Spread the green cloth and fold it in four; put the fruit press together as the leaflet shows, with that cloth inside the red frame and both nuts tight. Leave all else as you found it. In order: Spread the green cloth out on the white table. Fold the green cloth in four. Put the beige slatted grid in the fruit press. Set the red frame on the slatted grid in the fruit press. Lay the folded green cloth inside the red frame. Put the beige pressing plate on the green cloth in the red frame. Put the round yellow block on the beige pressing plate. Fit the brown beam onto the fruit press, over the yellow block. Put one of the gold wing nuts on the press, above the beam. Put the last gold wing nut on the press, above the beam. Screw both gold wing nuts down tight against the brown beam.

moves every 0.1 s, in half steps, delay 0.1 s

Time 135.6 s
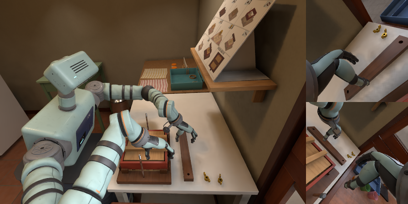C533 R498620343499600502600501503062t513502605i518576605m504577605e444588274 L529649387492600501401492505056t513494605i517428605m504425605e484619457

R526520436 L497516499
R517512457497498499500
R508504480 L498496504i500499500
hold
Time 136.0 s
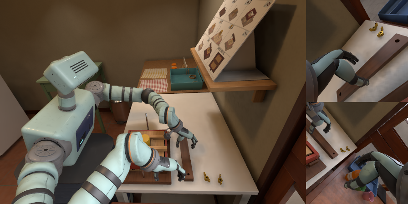C533 R504626327500600500600500506062t513502605i518576605m504577605e435592268 L528654385492600500400492505059t513497605i517425605m504425605e484622456

hold
hold
hold
R498496504
R497496507 L498496504
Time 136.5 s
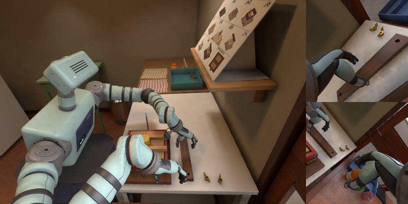C533 R505626327500600500600500506062t513502605i518576605m504577605e435592267 L528654385492600500400492505060t513497605i518425605m504425605e484622456

hold
hold
hold
L498520501
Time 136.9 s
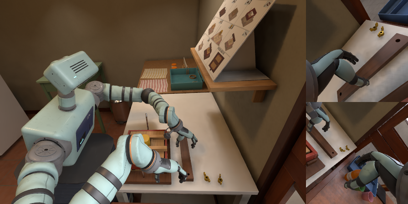C533 R505626327500600500600500506062t513502605i518576605m504577605e435592268 L529654386492600500400492505060t513497605i518425605m504425605e484622457

L497542502
L497542502
L498532501
L498516501
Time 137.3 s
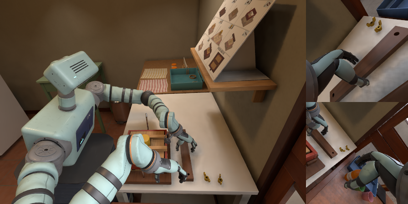C533 R505626327500600500600500506062t513502605i518576605m504577605e435592268 L529662386492600500400492505060t513497605i518425605m504425605e483626457

hold
L497498502
Lt500499500i500502500m500503500
Lt500493500i500508500m500508500
Lt500489500i500512500m500512500
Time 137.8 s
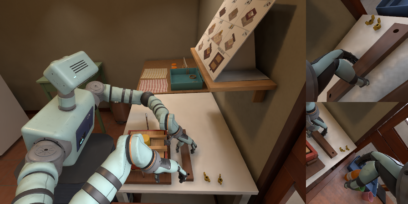C533 R505626327500600500600500506062t513502605i518576605m504577605e435592268 L528664386492600500400492505058t513497605i518426605m504426605e482627457

Lt500490500i500512500m500512500
Lt500490500i500511500m500510500
Lt500491500i500505500m499500500
Lt500496499i500503499m500501499
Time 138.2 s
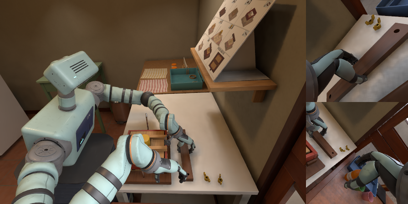C533 R505626327500600500600500506062t513502605i518576605m504577605e435592268 L528664386492600500400492505037t513487605i518438606m504438606e482627457

Lt501485497i500509498m500505498
Lt502476493i500517495m501510497
Lt502473492i499518495m500510497
Lt502472492i499521494m500512497
hold
